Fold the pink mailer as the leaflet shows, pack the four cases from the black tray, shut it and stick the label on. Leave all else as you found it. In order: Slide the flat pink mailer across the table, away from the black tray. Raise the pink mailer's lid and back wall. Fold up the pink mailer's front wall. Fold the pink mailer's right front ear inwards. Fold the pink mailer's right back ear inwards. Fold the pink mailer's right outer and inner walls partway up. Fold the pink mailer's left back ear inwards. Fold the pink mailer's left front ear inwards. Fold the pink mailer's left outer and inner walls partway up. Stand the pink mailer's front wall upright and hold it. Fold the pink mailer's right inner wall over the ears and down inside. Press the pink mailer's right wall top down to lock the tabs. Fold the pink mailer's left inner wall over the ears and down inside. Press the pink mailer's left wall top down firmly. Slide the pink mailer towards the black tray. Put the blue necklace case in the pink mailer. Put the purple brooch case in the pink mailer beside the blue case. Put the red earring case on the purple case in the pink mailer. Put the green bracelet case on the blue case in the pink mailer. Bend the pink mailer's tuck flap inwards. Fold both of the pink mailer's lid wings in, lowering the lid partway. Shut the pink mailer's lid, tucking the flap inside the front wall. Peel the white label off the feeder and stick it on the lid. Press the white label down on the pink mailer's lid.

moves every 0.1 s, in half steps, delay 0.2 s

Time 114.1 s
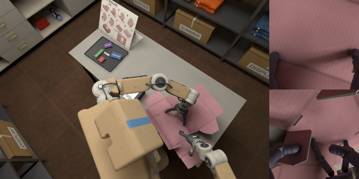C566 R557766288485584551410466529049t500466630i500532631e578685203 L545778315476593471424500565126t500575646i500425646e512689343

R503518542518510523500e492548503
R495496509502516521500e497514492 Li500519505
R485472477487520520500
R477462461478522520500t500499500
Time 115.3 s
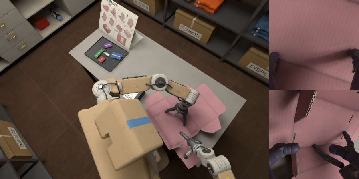C566 R554760276479587546440452564048t500468630i500532631e577683194 L545778315475593471424500565126t500575646i500425646e512689343

R554544426469518495500
R556550430468522497500
R553546437472520497500 Li500521506
R531528462483512498500
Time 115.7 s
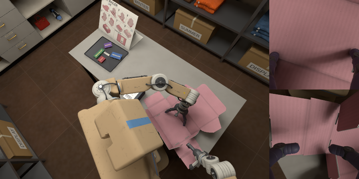C566 R564767258488596527444471577048t500468630i500532631e576679190 L545778315475593471424500565126t500575646i500425646e512689343

R510510485492504498500
hold
hold
hold
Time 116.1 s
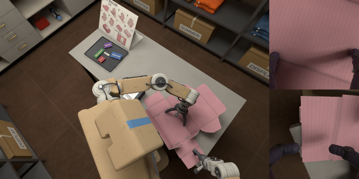C566 R572774249491598515451482586048t500467630i500532631e576681190 L545778315476593471424500564126t500576646i500426647e512689343

hold
R499518502
R500536504
R499534506e502516514
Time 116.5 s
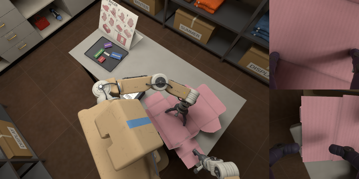C566 R572774249491598515451483586048t500467630i500532631e576681191 L545778315476593471424500565126t500575646i500426646e512689343

R495518509
R492506512
R488500514
R491496513
